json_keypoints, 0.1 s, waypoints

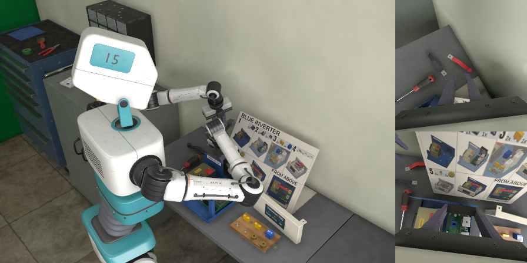R 482 -55 155, 35 6 -94, 17 -99 0, 79. L 601 190 162, 24 16 -96, 95 -23 20, 29. Base. Camera -339 -1123 1285, 43 69 -58, 84 -55 -4
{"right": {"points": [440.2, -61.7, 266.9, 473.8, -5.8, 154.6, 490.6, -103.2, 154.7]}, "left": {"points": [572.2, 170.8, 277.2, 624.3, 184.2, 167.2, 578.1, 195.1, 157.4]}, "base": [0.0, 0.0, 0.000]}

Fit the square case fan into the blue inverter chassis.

{"right": {"points": [440.1, -61.7, 261.7, 474.4, -10.6, 149.5, 489.6, -98.2, 149.5]}, "left": {"points": [594.5, 200.3, 272.3, 646.7, 225.6, 164.5, 601.2, 215.5, 151.0]}, "base": [-0.2, 0.0, 0.000]}
